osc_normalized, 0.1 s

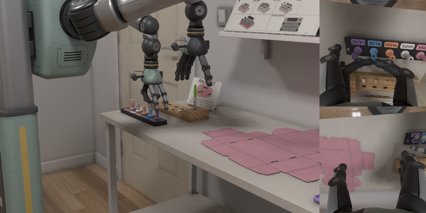R 463 -225 208, 0 0 -100, -1 100 0, 126, tips 0 -75 145, 23 74 147, 0 74 147, -23 74 147. L 448 39 71, -4 -2 -100, 1 100 -2, 3, tips 0 14 129, 23 -79 145, 0 -8 131, -23 -78 145. Base. Camera -445 -1340 448, 55 80 -23, 83 -56 -1

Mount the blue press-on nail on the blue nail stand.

[0.000, 0.000, 0.000, 0.000, 0.000, 0.000, -1.00, 0.000, 0.000, 0.000, 0.000, 0.000, 0.000, 0.000, 0.000, 0.000, 0.000, 0.000, 0.000, 0.000, -0.001, -0.012, 0.000, 0.000, 0.000, 1.00, 0.000, 0.000, 0.000, 0.000, 0.000, 0.000, 0.000, 0.000, 0.000, 0.000, 0.000, 0.000, 0.000, 0.000, 0.000]
